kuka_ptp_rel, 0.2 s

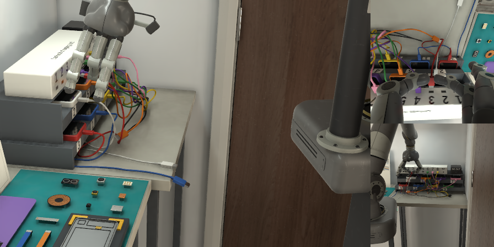R joints -45 26 30 95 -28 58 -101, 267 580 1008, 1 23 -97, -96 28 6, 8, tips 0 -18 159, 30 95 177, 0 14 161, -30 94 176. Torso joints 708. Base. Camera -944 607 1415, 90 -17 -39, -16 -99 4

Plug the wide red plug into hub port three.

PTP_REL {A1 -0.50, A2 0.85, A3 0.05, A4 -1.22, A5 -1.35, A6 1.20, A7 -1.82}
GRIP(0.0)
